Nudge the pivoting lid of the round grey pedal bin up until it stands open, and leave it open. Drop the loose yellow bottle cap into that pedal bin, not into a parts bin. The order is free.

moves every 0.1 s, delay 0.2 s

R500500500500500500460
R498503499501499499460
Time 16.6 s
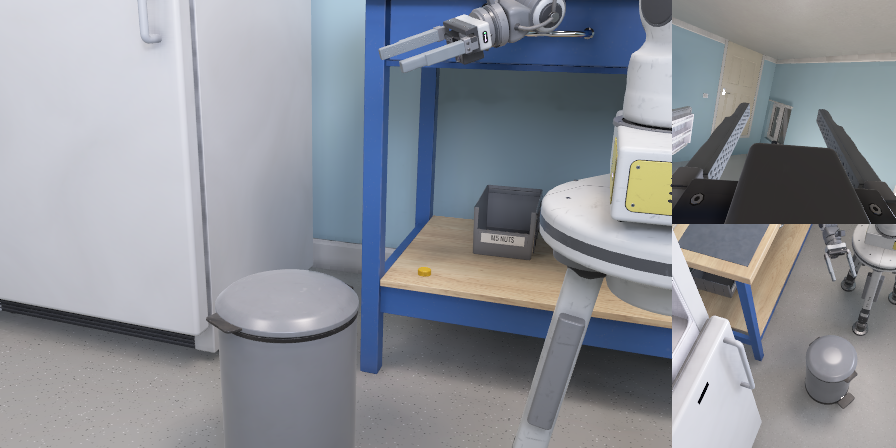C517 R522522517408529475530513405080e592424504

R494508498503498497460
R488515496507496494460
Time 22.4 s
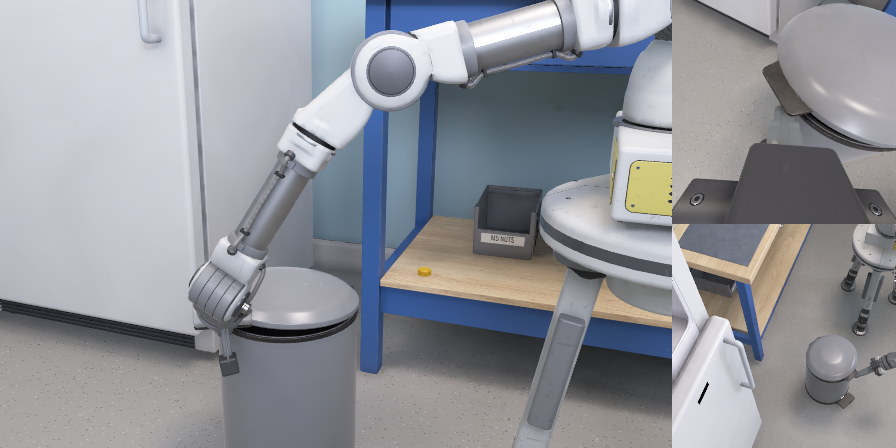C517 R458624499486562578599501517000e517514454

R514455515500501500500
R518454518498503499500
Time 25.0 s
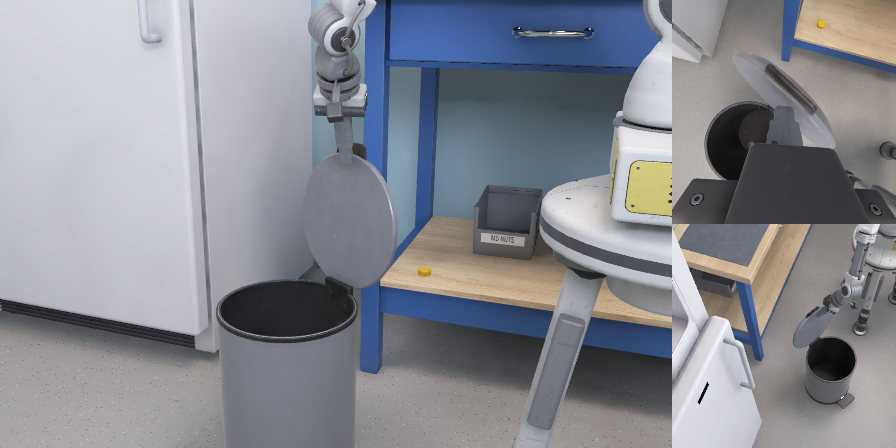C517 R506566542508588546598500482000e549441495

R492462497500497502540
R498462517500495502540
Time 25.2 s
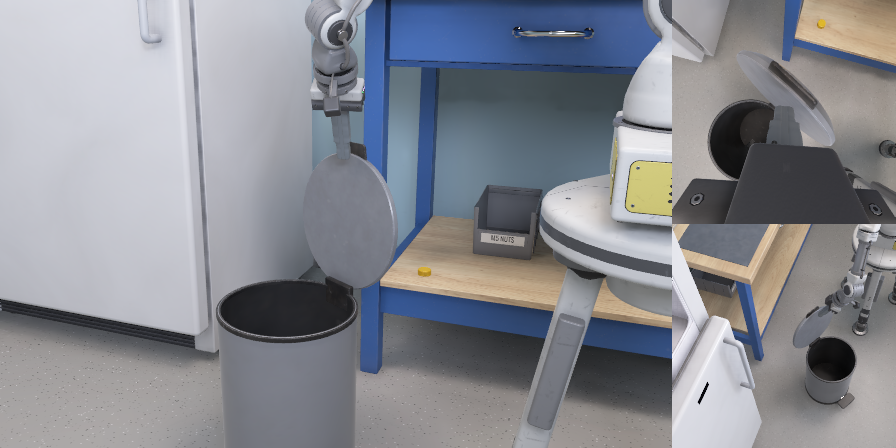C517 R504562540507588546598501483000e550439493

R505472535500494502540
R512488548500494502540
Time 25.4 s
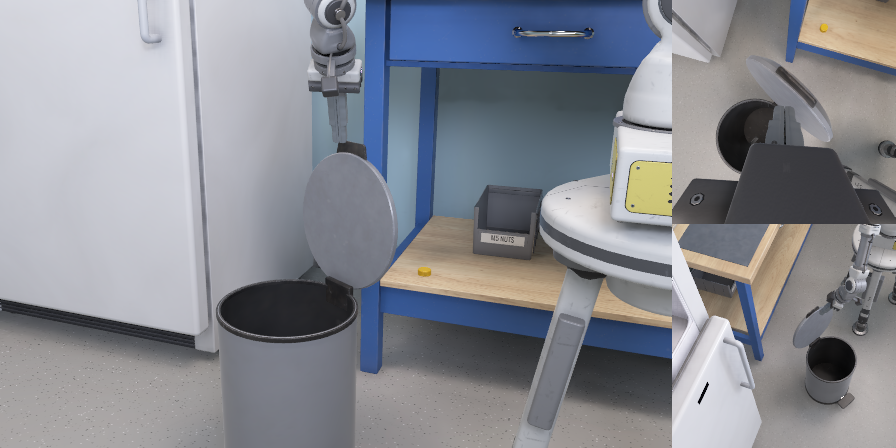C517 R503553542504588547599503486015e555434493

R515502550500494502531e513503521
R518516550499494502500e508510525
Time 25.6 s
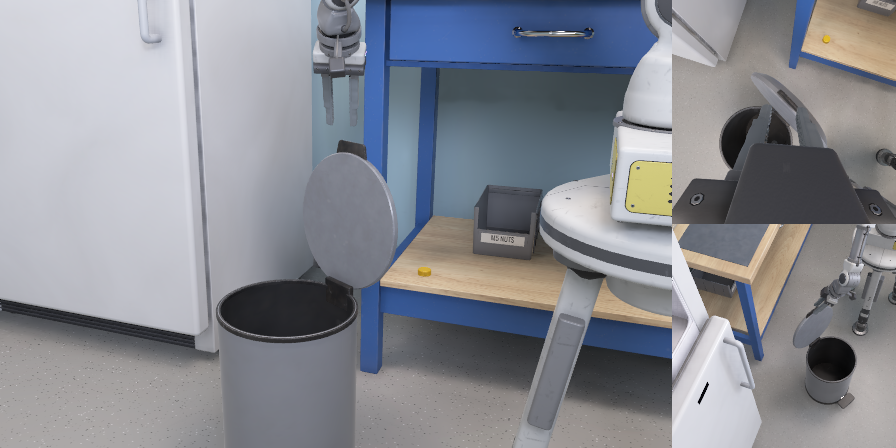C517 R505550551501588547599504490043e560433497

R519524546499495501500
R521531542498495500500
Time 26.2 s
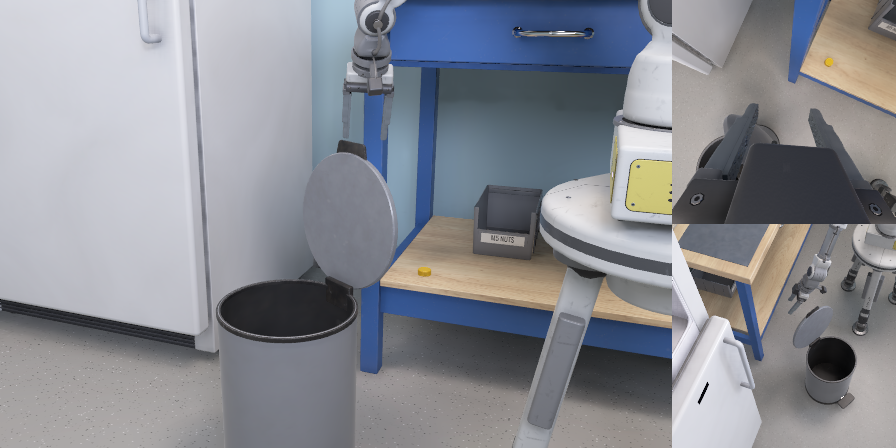C517 R517566577495590543600505501060e564445514

R523543526499495499500
R524544524499495499500
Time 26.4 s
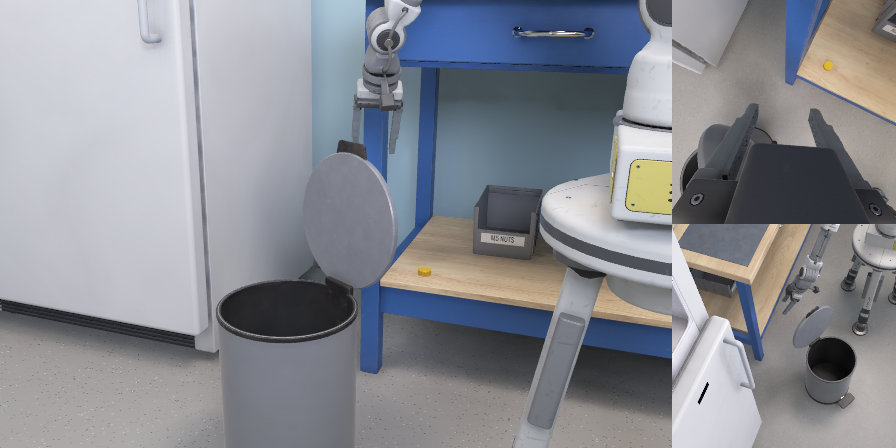C517 R522575584494591541600505504060e565451521

R523544523499495499500
R525545524499495499500e506537522
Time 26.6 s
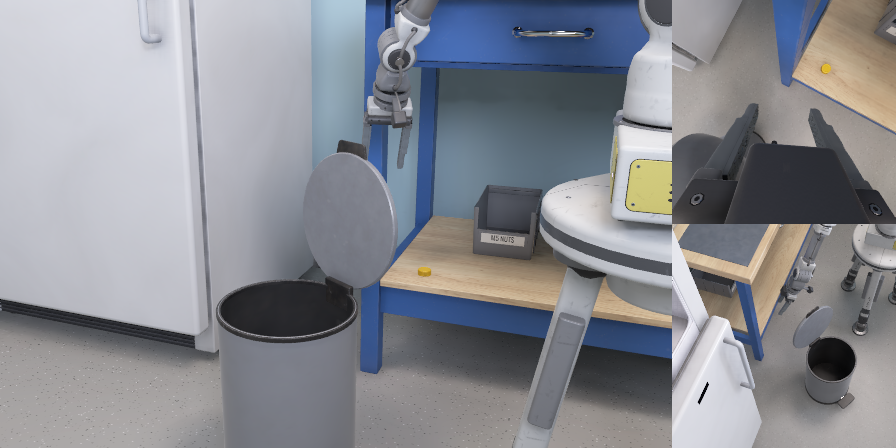C517 R526584588493591541600504508060e566457526

R524545522499495499500
R524545522500495499500
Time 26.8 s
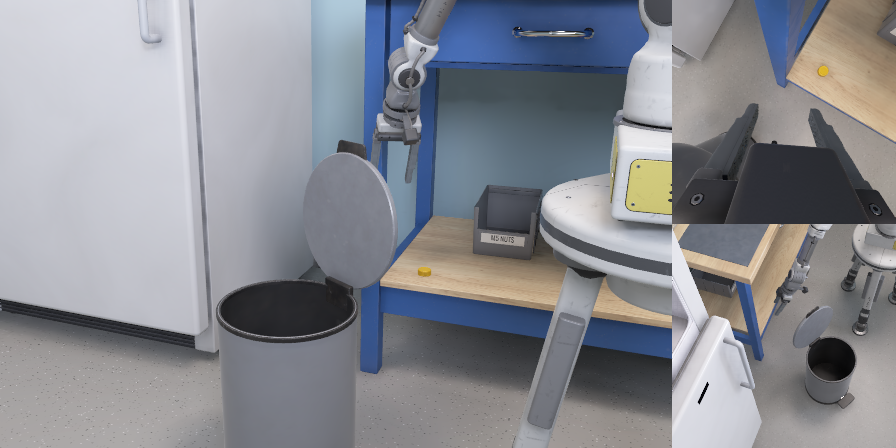C517 R531593593493592539599503511060e568465531

R524544522501494499500
R524544523501494499500
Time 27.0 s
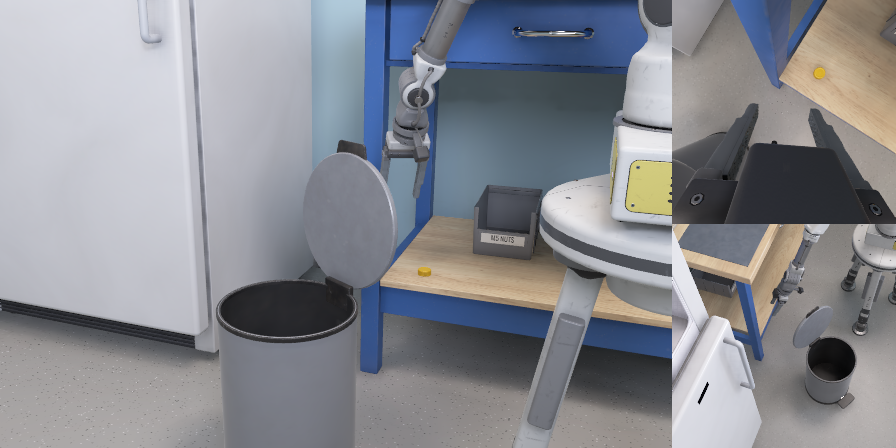C517 R536602598492592539599502515060e570473535

R524544524502494499500
R523544525502494500500
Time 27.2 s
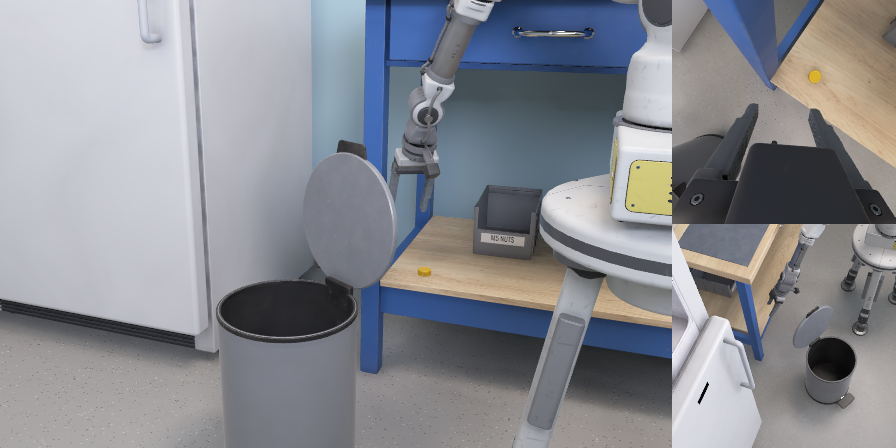C517 R541611602491592539598501519060e573481539

R523544525503494500500
R524542525504495501500
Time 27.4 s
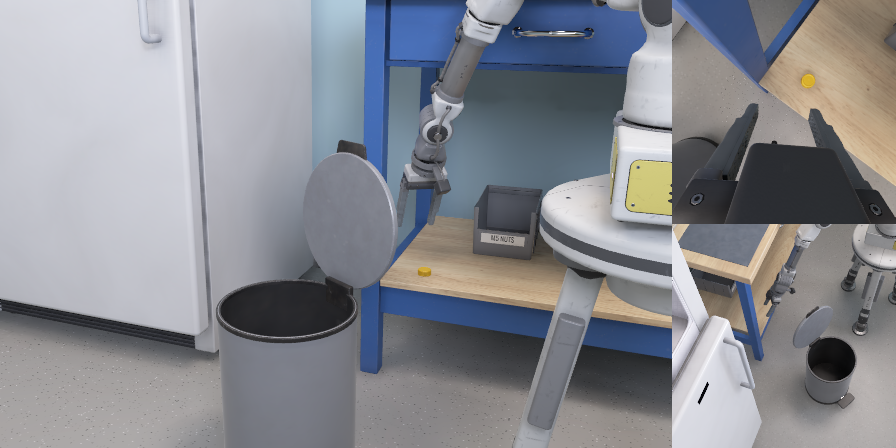C517 R545620607490591540597501523060e578491542

R519538522505496501500
R515530518504497501500
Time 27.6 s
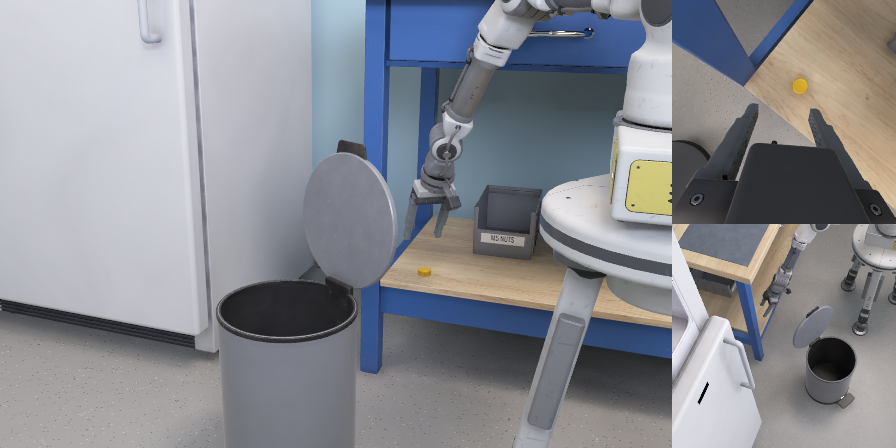C517 R550629612488590541596500527060e582501543

R509521512503497500500
R505510507
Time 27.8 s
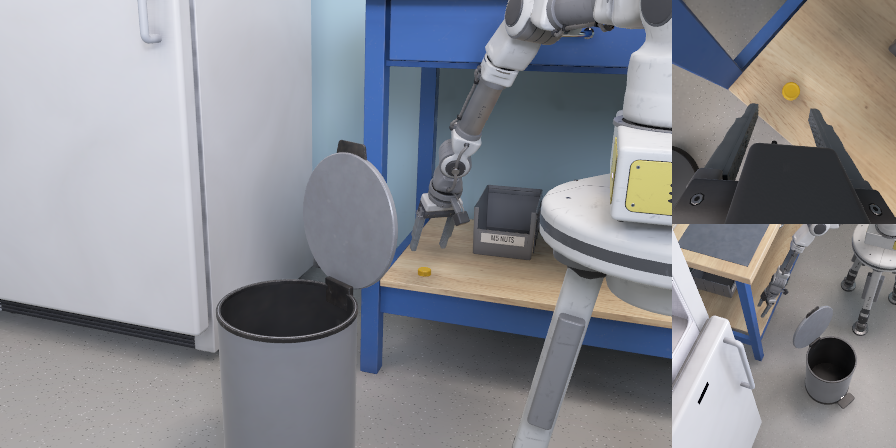C517 R554636616487589543596500529060e585509544

hold
R500500501
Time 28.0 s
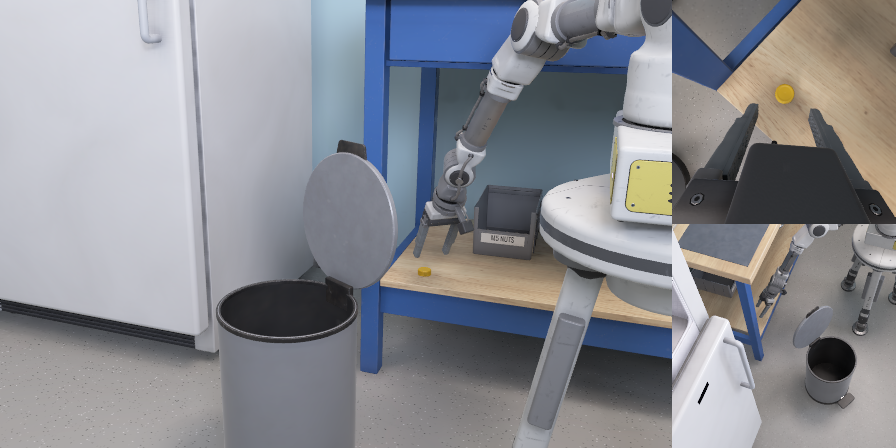C517 R555638617486589544595500531060e587513543

hold
hold
R498506503502500501500
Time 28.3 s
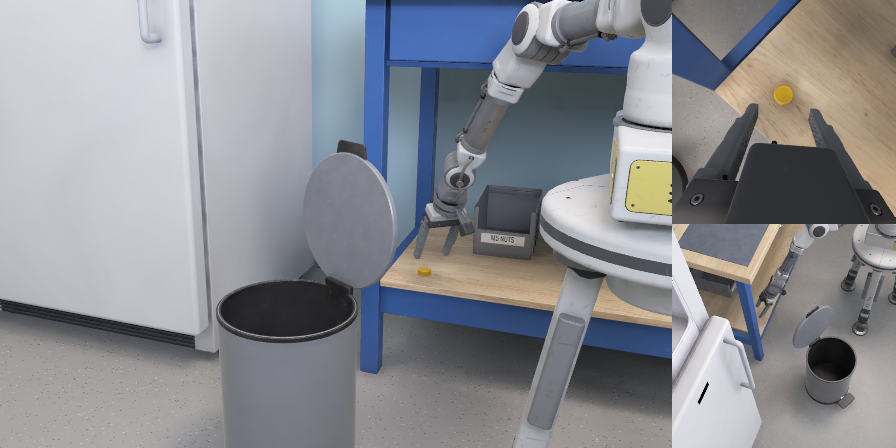C517 R555638617486588545595500531060e587513543

R497513508503500501500
R496520511505501502500e486529490
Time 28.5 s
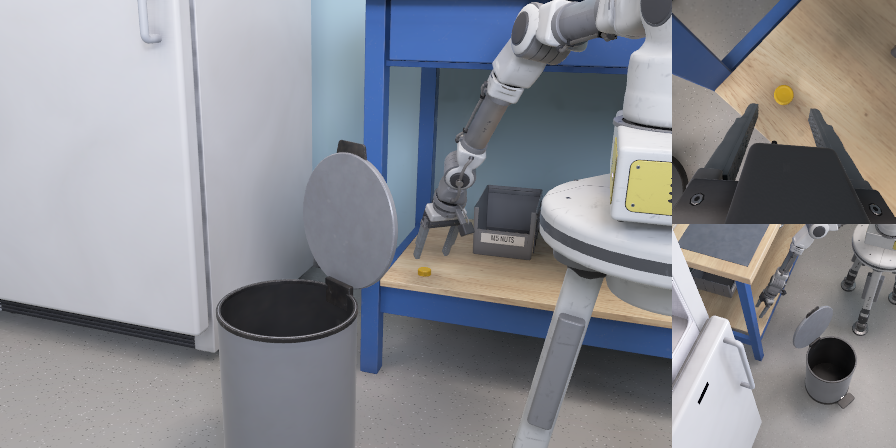C517 R555639618486588545595500531060e586514543

R497521514506501502500e486535488
R493519512506500502500e494536489
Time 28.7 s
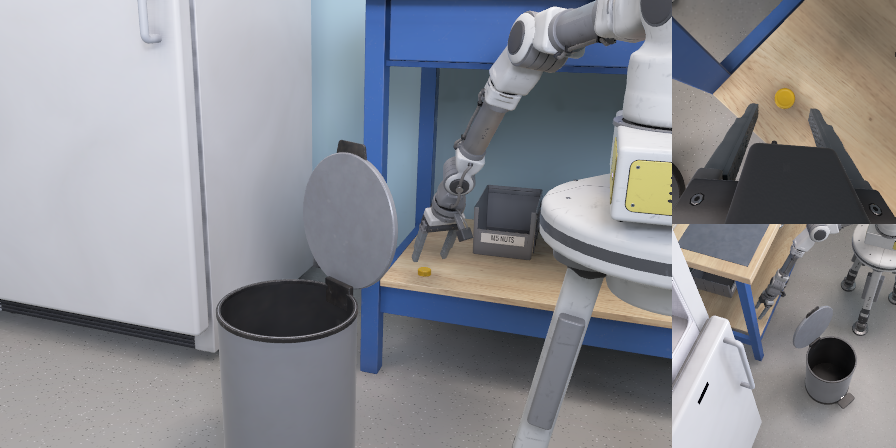C517 R554643620485586548595500530060e585520542

R495517512505500502500e509536490
R496512509e513531491
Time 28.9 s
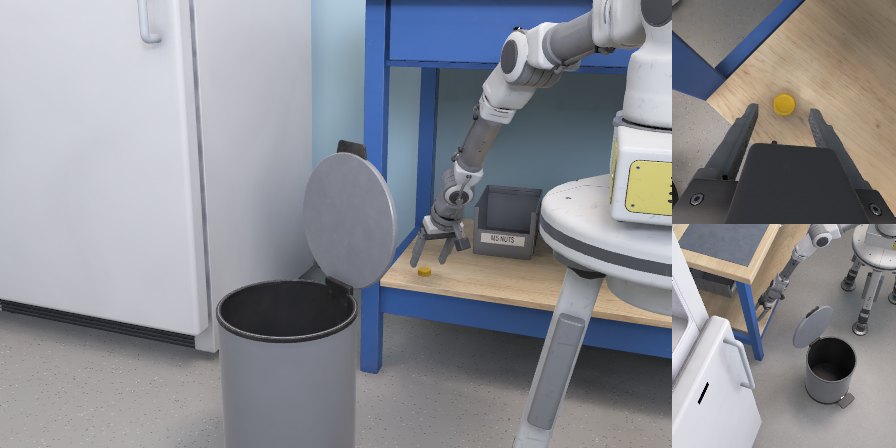C517 R553647623484584552595500530060e583527539

R498509507e513525491
R501504504e509514496
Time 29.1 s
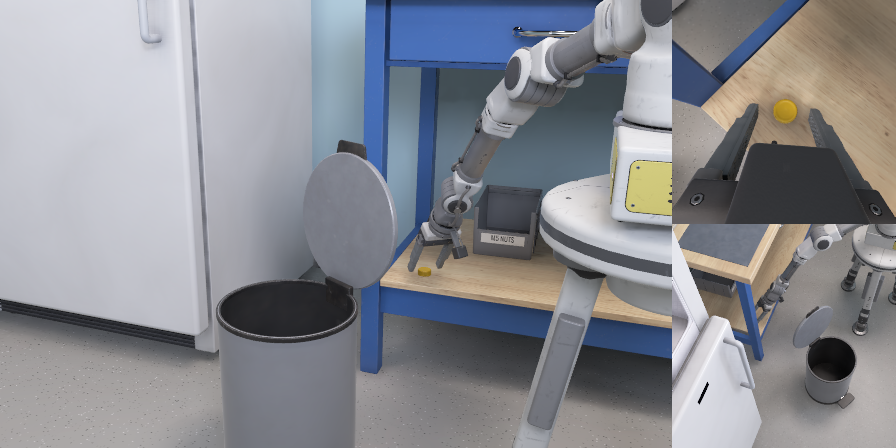C517 R552649624483583553595500530060e585533537

Re504505499
hold
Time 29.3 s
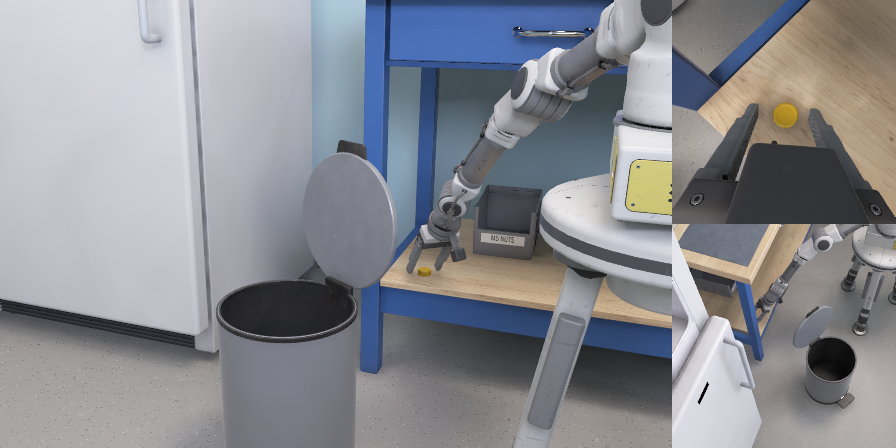C517 R552651625483583553595500530060e588537536

hold
R499500500500500500493
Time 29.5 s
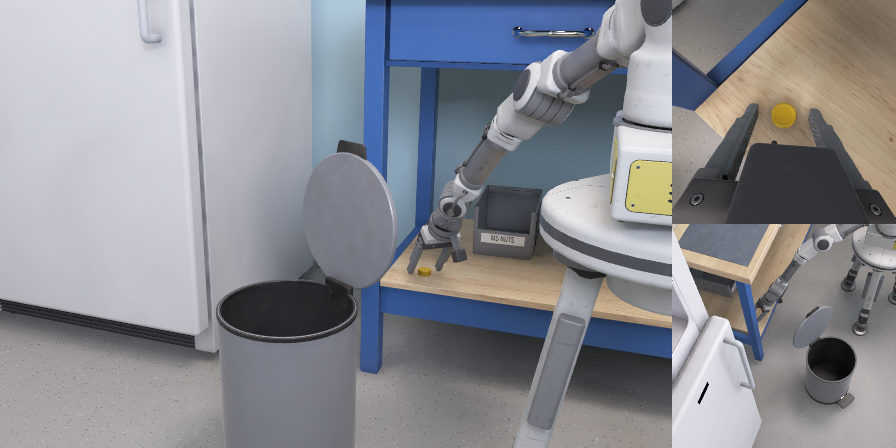C517 R552650625483583553595500530060e588537536

hold
R500500500500500500493
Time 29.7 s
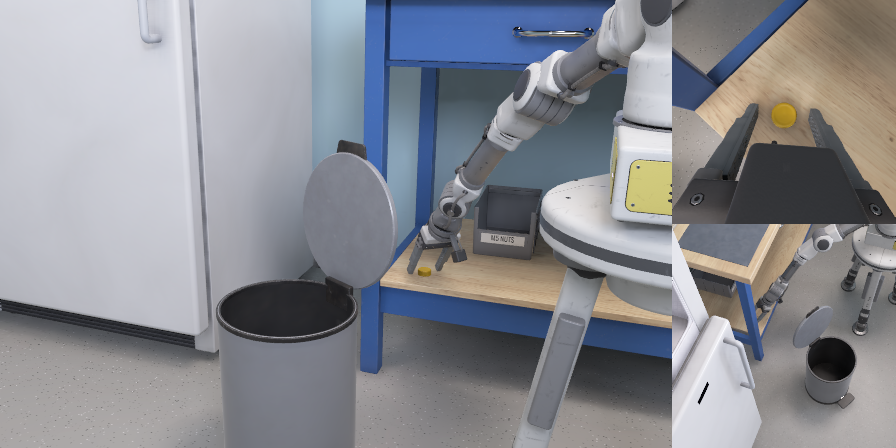C517 R552650625483583553595500530053e588537536

hold
R500500501500500500493
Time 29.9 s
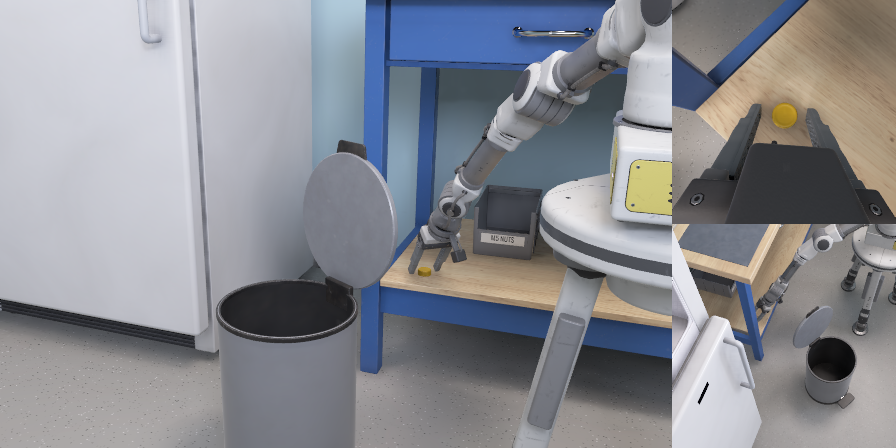C517 R552651625483583553595500530046e588537536

hold
R500500500500500500493
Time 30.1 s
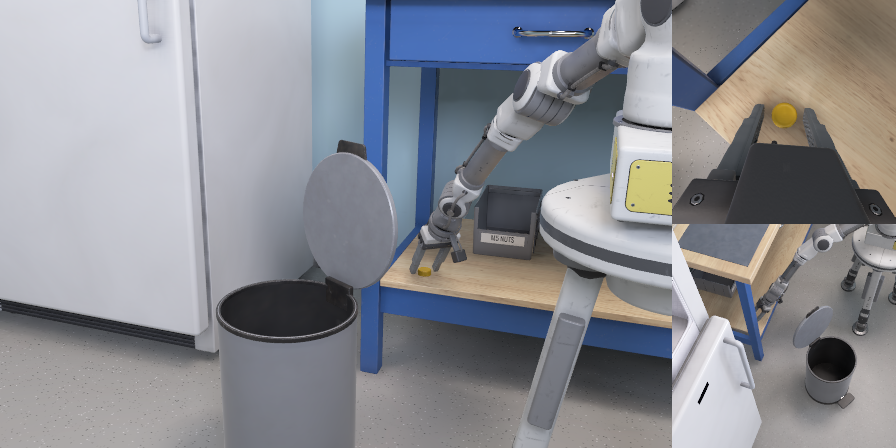C517 R552650625483583553595500530039e588537536

hold
R500500500500500500493
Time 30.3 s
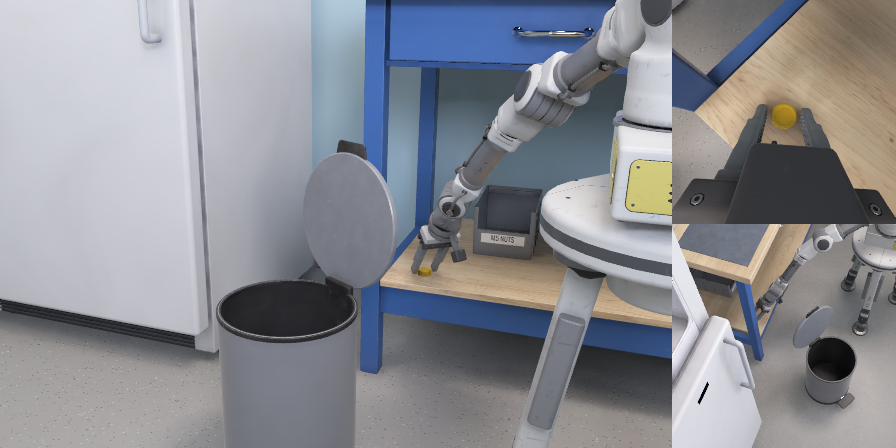C517 R552651625483583553595500530032e588537536

R500500500
R500499500
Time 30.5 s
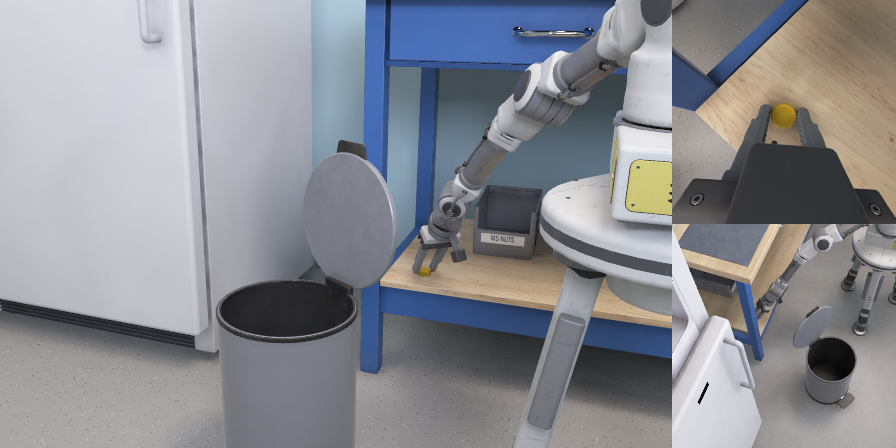C517 R552650625483583553595500530031e588537536

R499492499
R500483497498500499493
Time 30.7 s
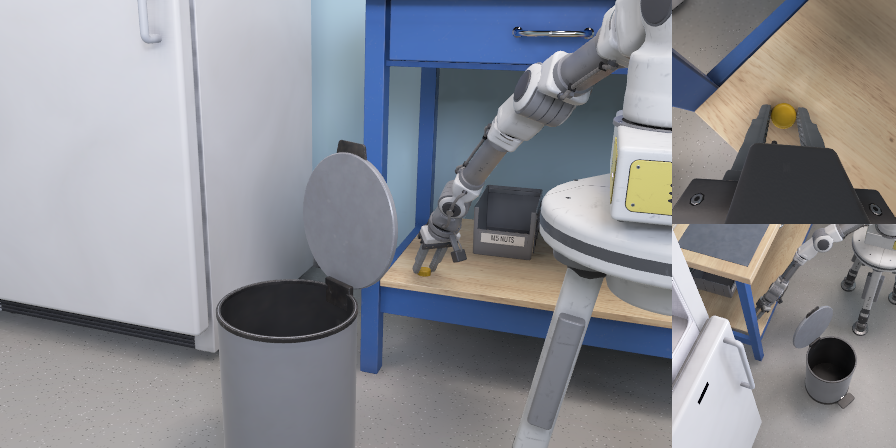C517 R552650625483583553595500530031e588537536

R503473492495500498504
R506469486493500498500
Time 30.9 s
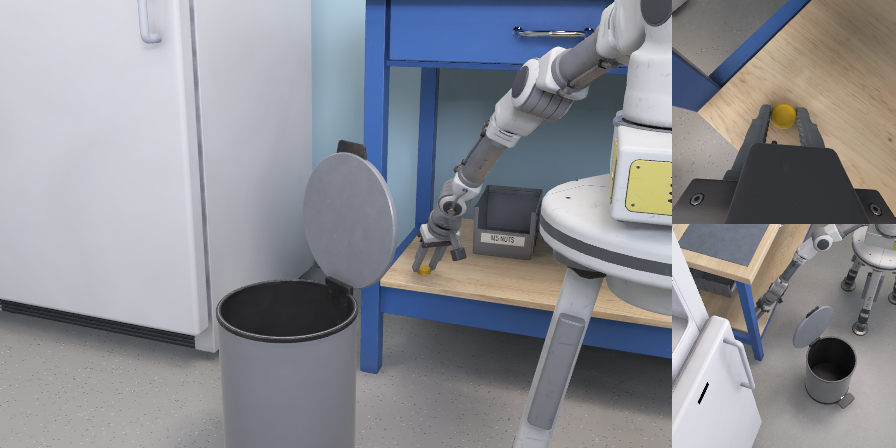C517 R552647625483583553595500530031e586532538

R506472484493500498500
R505480484495500498500
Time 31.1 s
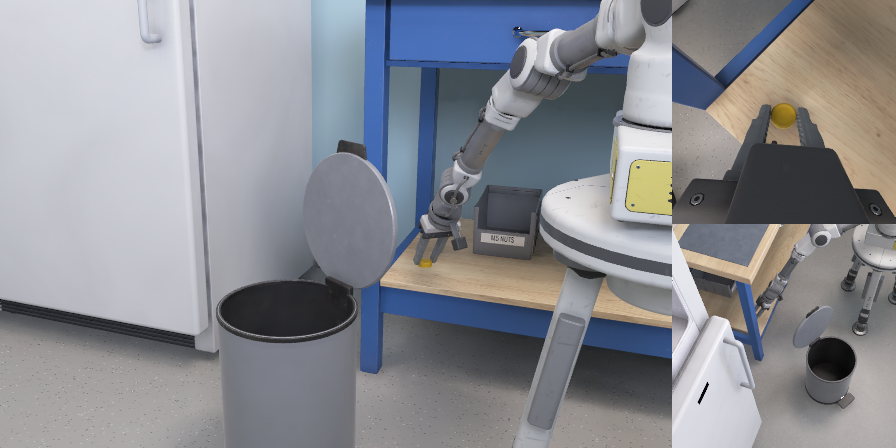C517 R553641623484586549595500530031e587521542

R503490490497500499500
hold
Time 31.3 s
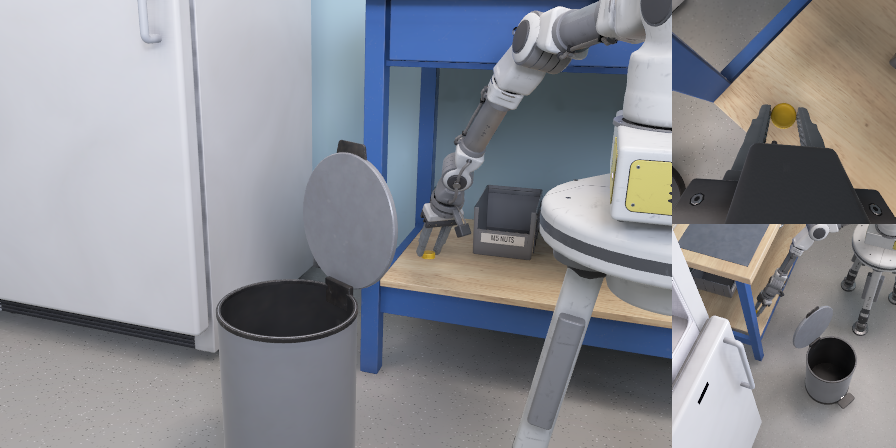C517 R554636619486588546595500530031e587514543

hold
hold
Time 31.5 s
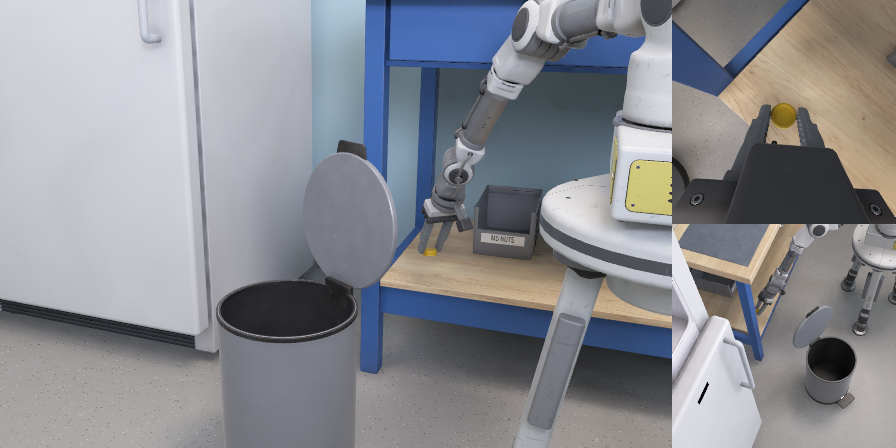C517 R554636619486588545595500530031e588512544

hold
R494493496499499500500
R488484491499498501500
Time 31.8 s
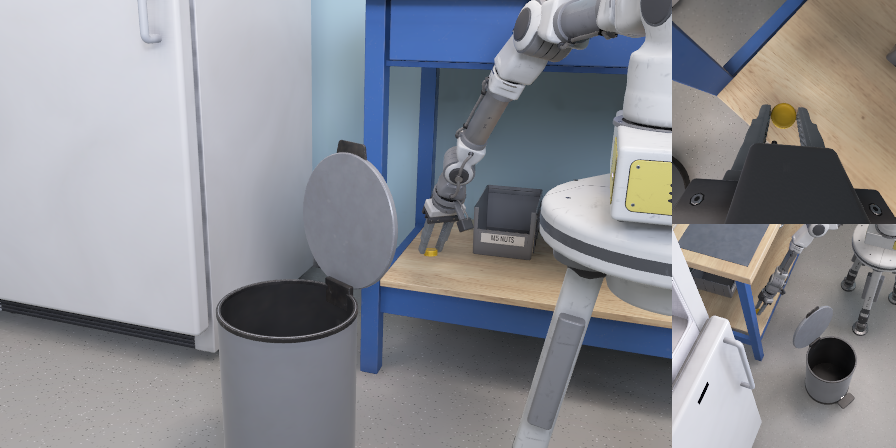C517 R554636619486588545595500530031e588512544

R481471486498496501500
R476463481498494500500
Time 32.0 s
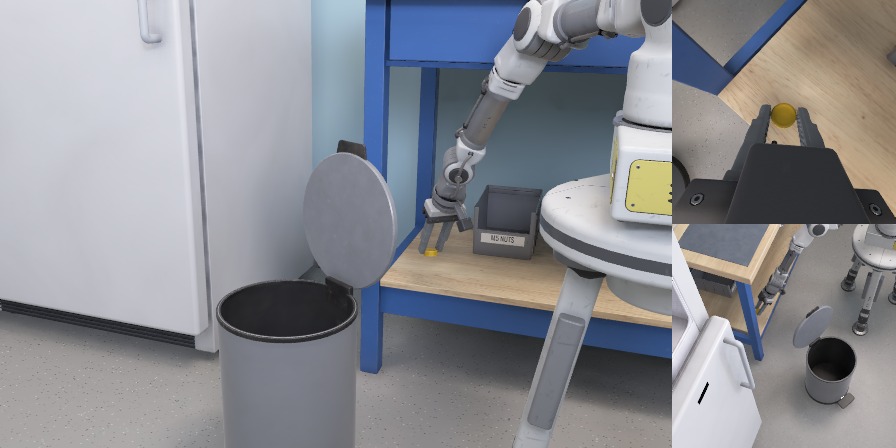C517 R553634618485588544595500531031e586508544

R471456479498493500500e484450495
R469455477499493500500e481451492
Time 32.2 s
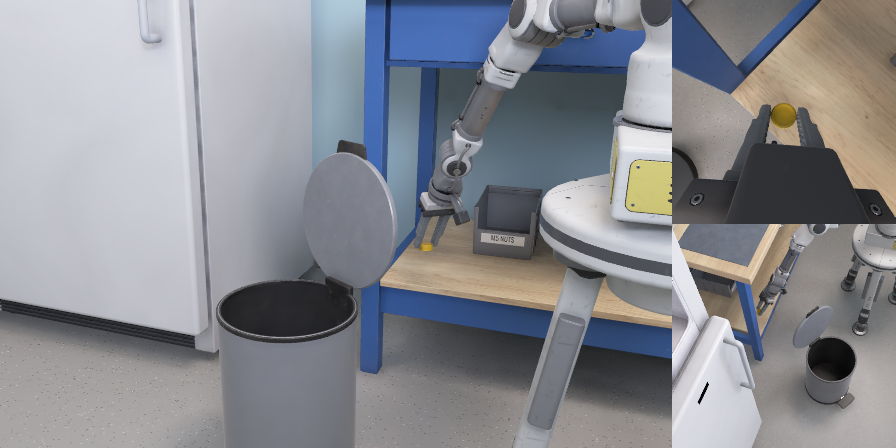C517 R548626614483589543594501535031e584500544

R470454478500493500500e485453490
R469455479500493500500e484456487
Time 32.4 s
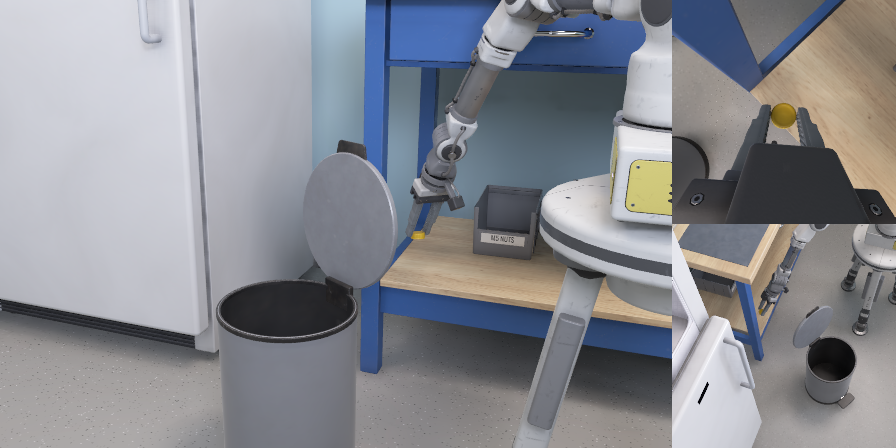C517 R541617609481589541592502539031e580490542

R468455480501494501500e482457483
R467455480502494501500e482460481
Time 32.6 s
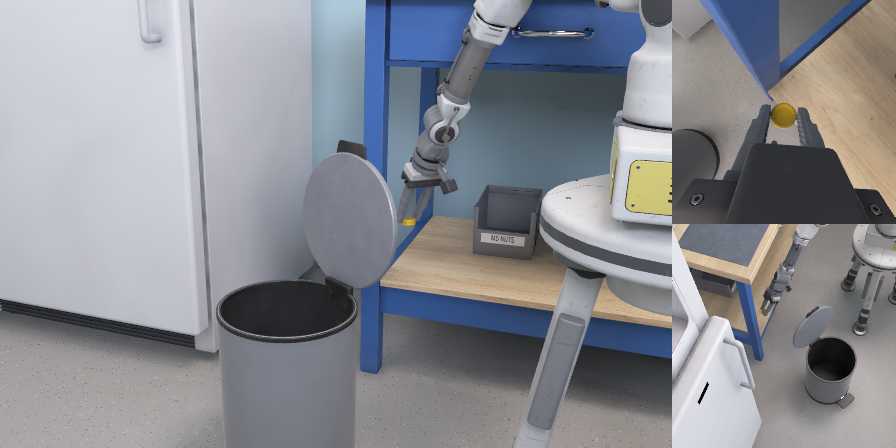C517 R537610606479589541590501543031e576480539

R466457480503494501500e482463479
R464457479503494501500e484465478
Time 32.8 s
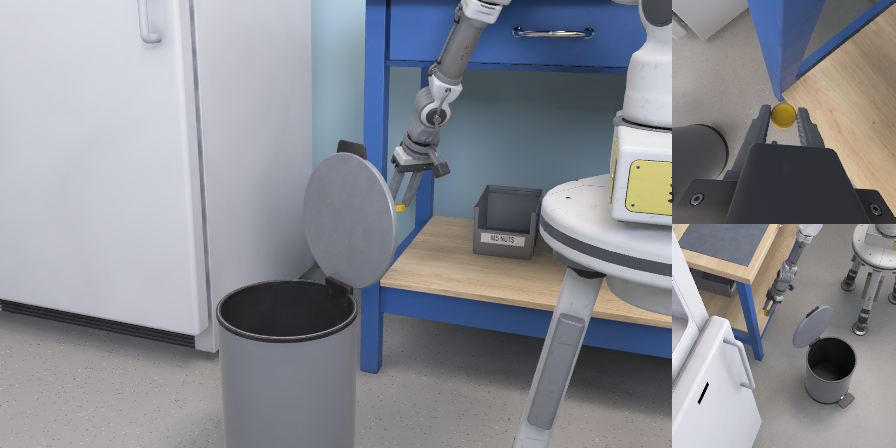C517 R530600602477588541589502547031e572472535

R464458478503494501500e484466476
R464460477503494502500e484469475
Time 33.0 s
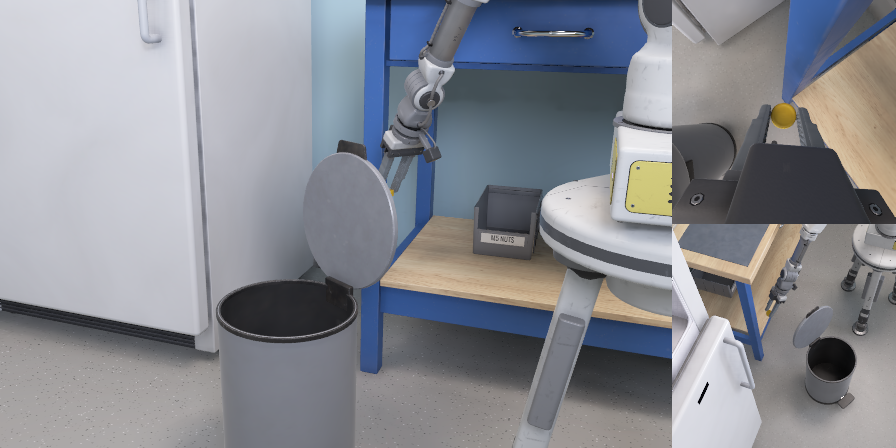C517 R523592598474587542586501550031e568465531

R462462475503493502500e483472473
R461465473503493502500e487475475
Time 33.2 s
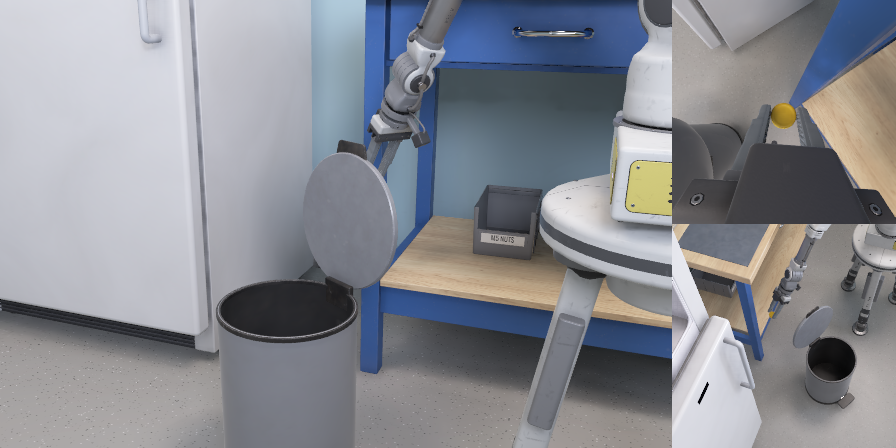C517 R516583594472586542584501554031e565458526

R461469471503493502500e496479482
R460471467503493502500e499482485
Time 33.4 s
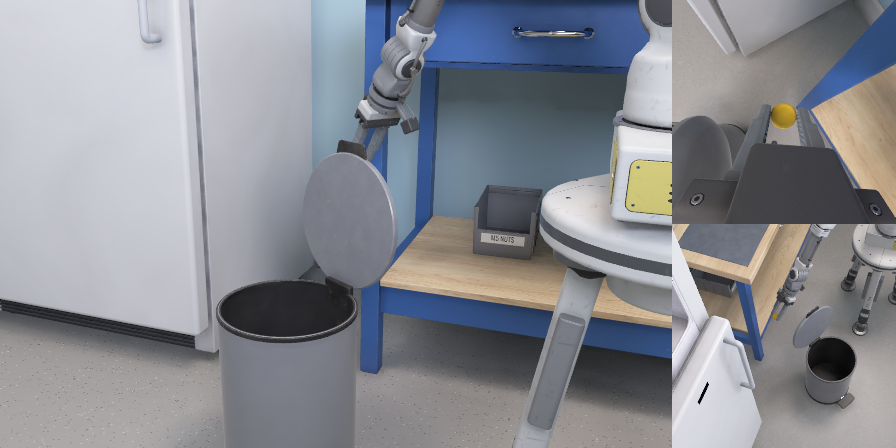C517 R508575588469585543581501558031e562453520

R460477464502492502500
R459484460501491501500
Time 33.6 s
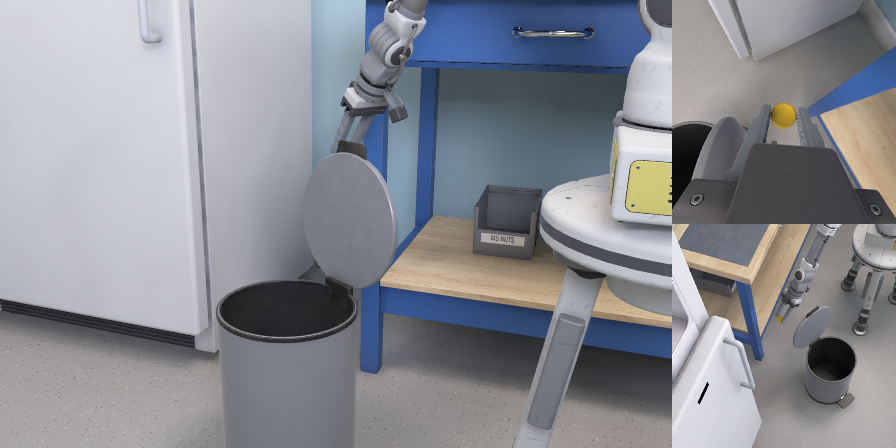C517 R500569582465583543579501562031e562449517

R461495458501490500500
R464507455500489499500
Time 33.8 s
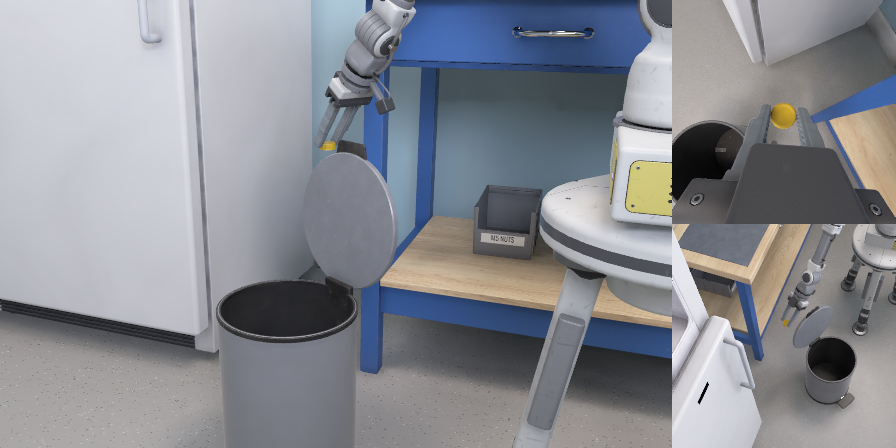C517 R492565575462582542575501566031e560447514

R470521456499488497500e483512497
R474532458499488496500e481519501
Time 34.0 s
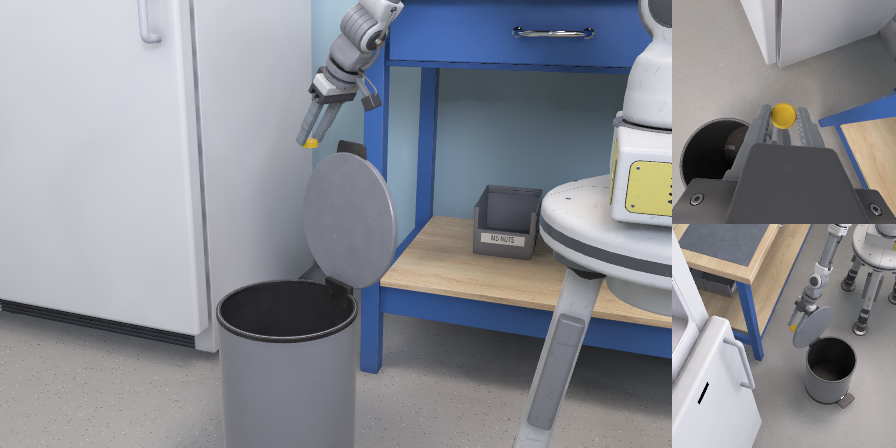C517 R484564566459582540570500571031e557447511

R480541461499488496500e481526504
R485545465498489495500e481530505
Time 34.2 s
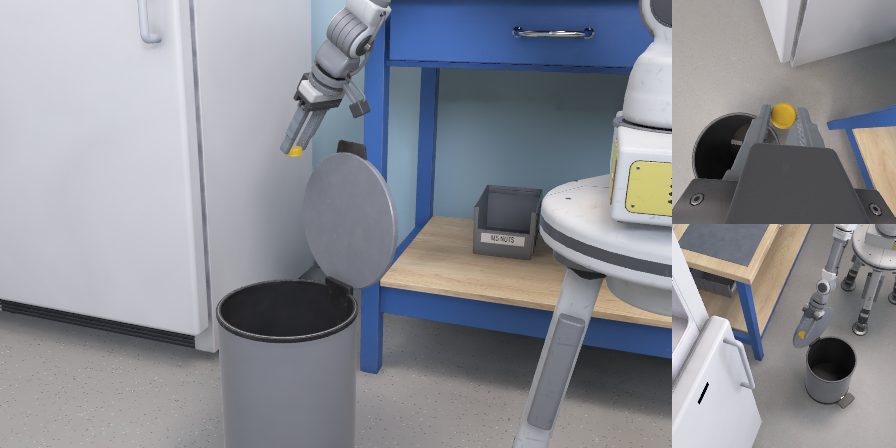C517 R479569557458584536564499577031e553451511

R490549469498490495500e483534507
R493551471498490496500e484535507
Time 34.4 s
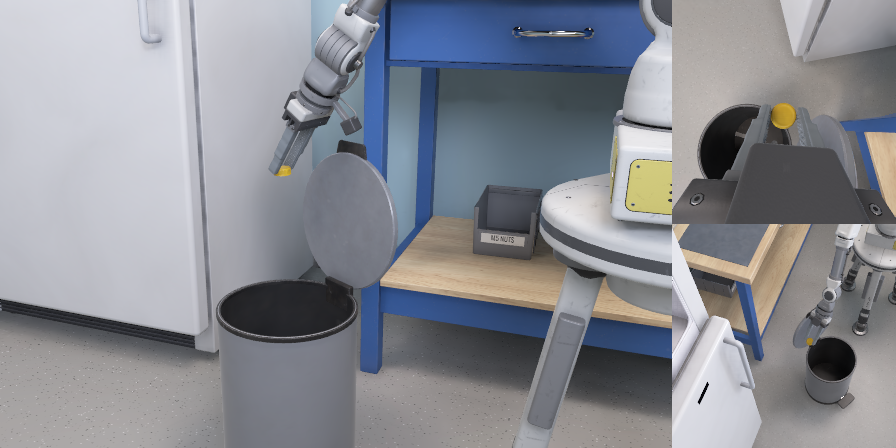C517 R475578549458585532557497582031e549457512

R495552473497491496500e486539508
R496553474497491497500e488540508
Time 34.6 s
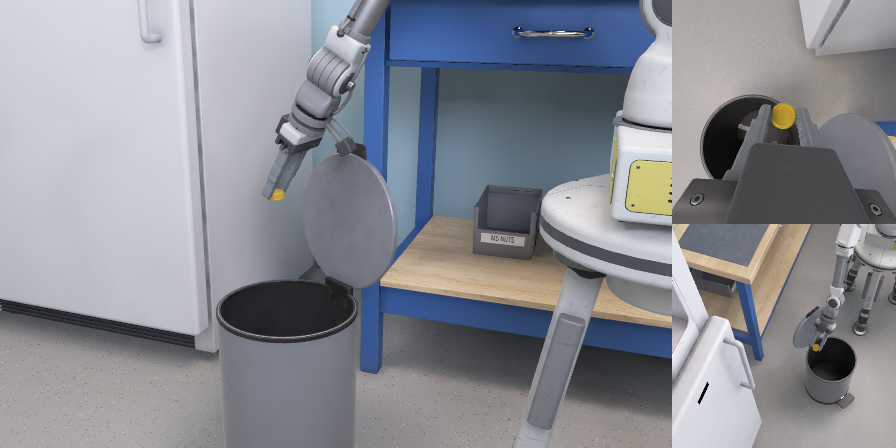C517 R473588543459587528551497586031e545464513

R497554475497492497500e490544509
R498553477497492498500
